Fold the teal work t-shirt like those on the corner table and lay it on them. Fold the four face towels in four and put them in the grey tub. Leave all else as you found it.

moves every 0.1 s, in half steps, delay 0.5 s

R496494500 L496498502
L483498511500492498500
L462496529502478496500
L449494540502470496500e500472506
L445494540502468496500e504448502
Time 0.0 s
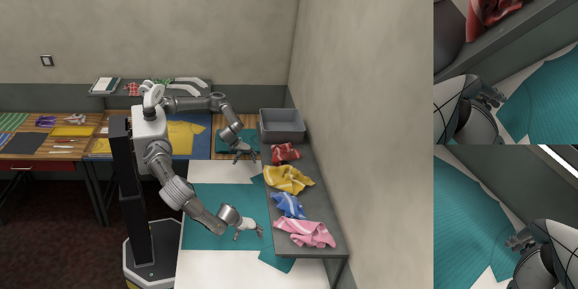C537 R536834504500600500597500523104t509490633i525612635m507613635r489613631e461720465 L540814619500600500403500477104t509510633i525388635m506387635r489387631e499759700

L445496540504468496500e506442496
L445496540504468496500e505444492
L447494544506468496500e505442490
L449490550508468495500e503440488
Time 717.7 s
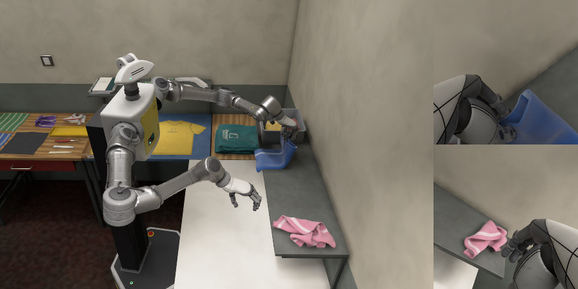C537 R528746474517598497597482485059t512513634i524588636m506589635r489589631e421696427 L591758596501600500400501504001t518456633i524439636m505439636r489446632e509732664

L472512504499500486500t503471486
L474514502499500486500t503471486
L474514502499500486500t503471486
L474512502499498486500t503471486e485518513
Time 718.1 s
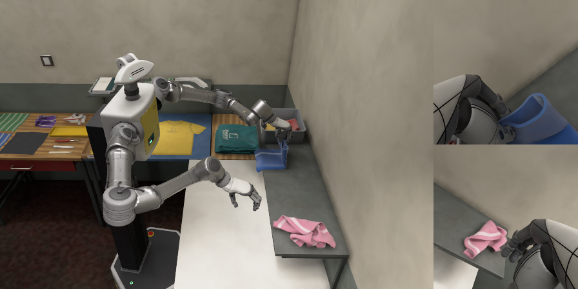C537 R528746474517598497597482485059t512513634i524588636m506589635r489589631e421696427 L586761596512599500401512504001t518456633i524439636m505439636r489446632e506737669

L474512504499498486500t503471486
L474512504501498488500t503471486
L474512502501500488500t503471486
L476514502499500488500t503471486
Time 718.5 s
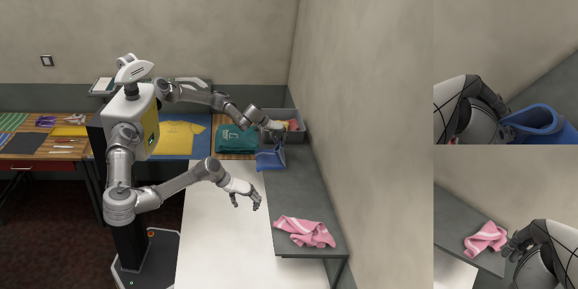C537 R528746474517598497597482485059t512513634i524588636m506589635r489589631e421696427 L581763596523597499403523504001t518456633i524439636m505439636r489446632e502743673

L480512501499498490500t503472486
L482512503499498490500t503472486
L480512501499500490500t503472486
L480512501501500492500t503472486
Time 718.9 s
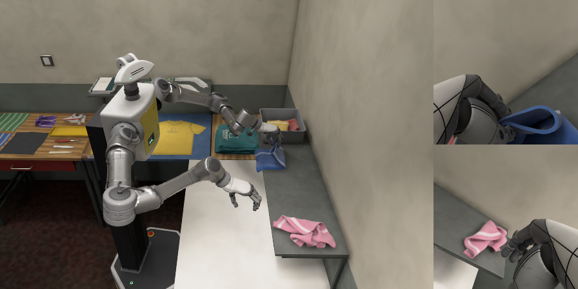C537 R528746474517598497597482485059t512513634i524588636m506589635r489589631e421696427 L577766596533594499406533502001t518456633i524438636m505438636r489446632e498747676

L480512501499498492500t503472486
L482512503499498490500t503472486
L482512503499500490500t503472486
L480512501499500490500t503472486
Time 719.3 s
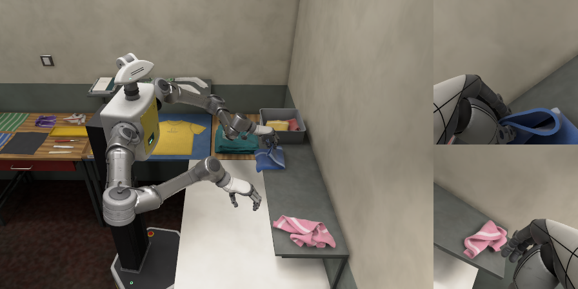C537 R528746474517598497597482485059t512513634i525588636m506589635r489589631e421696427 L573769596541591499409541502001t518455633i525438636m505438637r489446632e495752678

L482512501499500492500t503472486
L488506503t503472487
L494502502500500498500t503472487
L498498502t503472487
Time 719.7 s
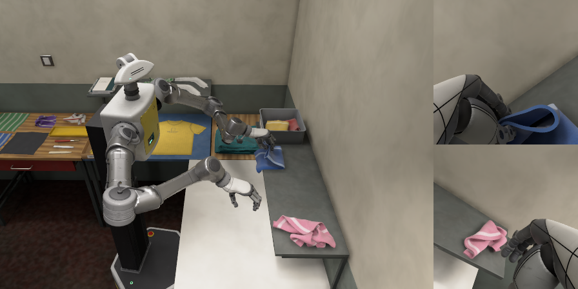C537 R528746474517598497597482485059t512513634i524588636m506589635r489589631e421696427 L569771596547588499412547501001t518455633i525438636m505438637r489446632e491756679

Lt503472486
Lt503472486r500501500
Lt503472486
Lt503472486
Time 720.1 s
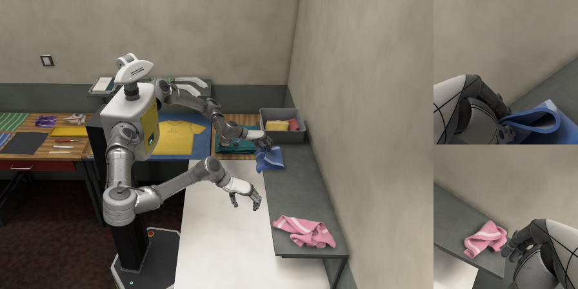C537 R528746474517598497597482485059t512513634i524588636m506589635r489589631e421696427 L566774596551586499414551501001t518455633i525438636m505438637r489446632e488759679

Lt503472486
Lt503472486
L508490501500500506500t503472486e516484495
L522478502501500514500t503472486e527470492
L530472504499500518500t503472486e531464490
L528472502499502518500t503472486
L528470502499502518500t503472486i497521491
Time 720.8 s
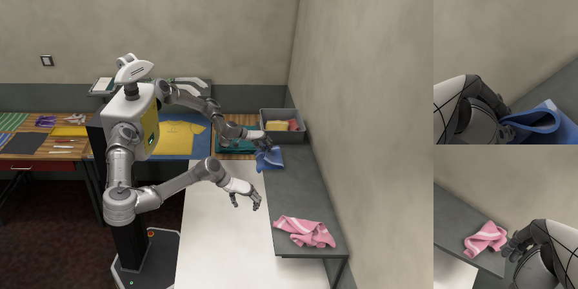C537 R528746474517598497597482485059t512513634i524588636m506589635r489589631e421696427 L566774596552586499414552501001t518455633i525438636m505438637r489447632e488759679

L528470504501502518500t503472486
L530472504501500518500t503472486
L532476502499500520500t503472486m500513494
L534476502500502522500t503472486
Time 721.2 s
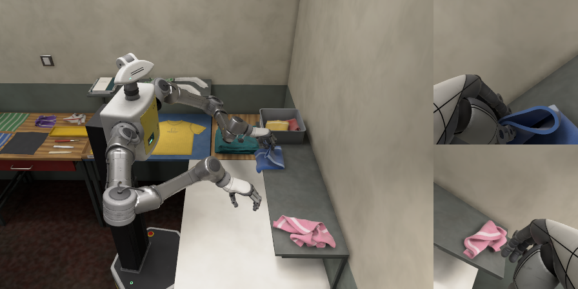C537 R528746474517598497597482485059t512513634i524588636m506589635r489589631e421696427 L571770596543590499410543501001t518455633i525438636m505438637r489447632e493754678

L536476501500502522500t503472486
L536476501499502520500t503471486
L534478502501502520500t503471486
L532480502501502518500t503471486m500513494e528458470
